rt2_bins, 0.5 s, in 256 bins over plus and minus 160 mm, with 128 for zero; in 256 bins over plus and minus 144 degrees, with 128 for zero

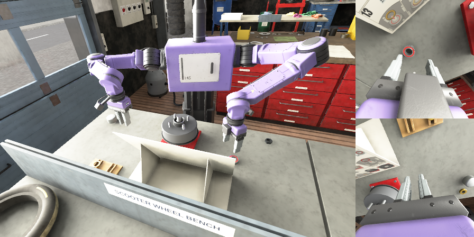R 375 -343 176, 0 2 -100, -38 -93 -1, 22. L 429 135 91, 0 -1 -100, -89 -47 0, 65. Base. Camera 1030 -16 672, -80 -10 -59, -8 99 -7

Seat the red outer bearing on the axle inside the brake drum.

0 128 128 128 128 128 128 195 130 131 119 128 128 128 79 128 128 128
